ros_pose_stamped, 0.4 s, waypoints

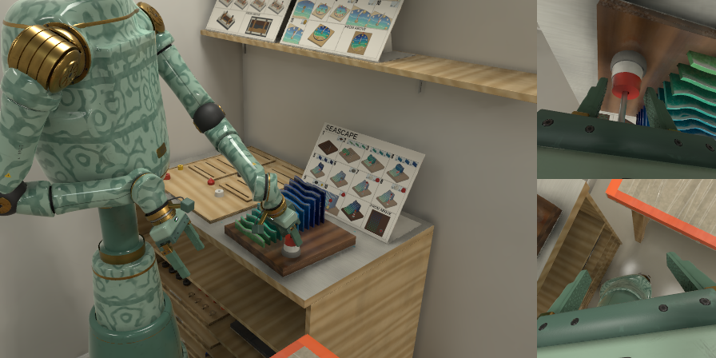R 249 -142 1034, 49 -1 -87, -1 -100 0, 110. L 466 105 966, 32 32 -89, -72 69 -1, 54. Base. Camera 578 -1115 1707, -13 90 -41, 99 15 1
right_pose: {position: {x: 0.2489, y: -0.1420, z: 1.0339}, orientation: {x: 0.967, y: -0.003, z: 0.255, w: 0.003}}
right_gripper: {position: 0.1100}
left_pose: {position: {x: 0.4657, y: 0.1046, z: 0.9665}, orientation: {x: -0.381, y: 0.894, z: 0.089, w: 0.217}}
left_gripper: {position: 0.0537}
base: {forward: 0.0000, left: 0.0000, turn_left: 0.000}

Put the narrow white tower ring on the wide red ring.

right_pose: {position: {x: 0.2487, y: -0.1418, z: 1.0340}, orientation: {x: 0.967, y: -0.003, z: 0.255, w: 0.004}}
left_pose: {position: {x: 0.4502, y: 0.1208, z: 1.0953}, orientation: {x: -0.385, y: 0.899, z: 0.078, w: 0.191}}
base: {forward: 0.0001, left: -0.0001, turn_left: 0.000}
